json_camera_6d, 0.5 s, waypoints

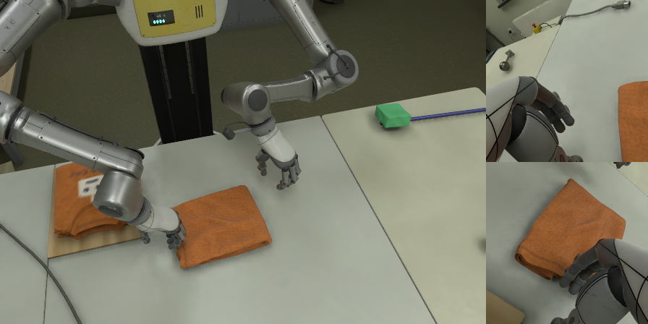R -214 191 961, -27 67 70, 93 -1 36, 40, tips 14 23 134, 25 79 135, 7 79 135, -11 79 131. L 78 42 1002, -8 60 80, -80 -51 31, 40, tips 14 -23 134, 24 -79 135, 6 -79 135, -11 -79 131. Base. Camera 905, 0 -64 -77
{"right": {"position": [-0.214, 0.191, 0.961], "rotation": [-0.249, -0.745, 0.618, 0.931, -0.009, 0.364], "gripper": 0.040, "thumb": [0.014, 0.023, 0.134], "index": [0.025, 0.079, 0.135], "middle": [0.007, 0.079, 0.135], "ring": [-0.011, 0.079, 0.131]}, "left": {"position": [0.078, 0.042, 1.002], "rotation": [-0.589, 0.617, -0.522, -0.804, -0.509, 0.307], "gripper": 0.040, "thumb": [0.014, -0.023, 0.134], "index": [0.024, -0.079, 0.135], "middle": [0.006, -0.079, 0.135], "ring": [-0.011, -0.079, 0.131]}, "base": [0.000, 0.000, 0.000]}

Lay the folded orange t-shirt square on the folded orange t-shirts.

{"right": {"position": [-0.223, 0.170, 0.919], "rotation": [-0.250, -0.746, 0.617, 0.953, -0.078, 0.293], "gripper": 0.040, "thumb": [0.014, 0.022, 0.134], "index": [0.025, 0.079, 0.135], "middle": [0.007, 0.079, 0.135], "ring": [-0.011, 0.079, 0.132]}, "left": {"position": [0.024, 0.052, 1.016], "rotation": [-0.182, 0.758, -0.626, -0.974, -0.228, 0.008], "gripper": 0.040, "thumb": [0.014, -0.023, 0.134], "index": [0.024, -0.079, 0.136], "middle": [0.006, -0.079, 0.135], "ring": [-0.011, -0.079, 0.131]}, "base": [0.000, 0.000, 0.000]}
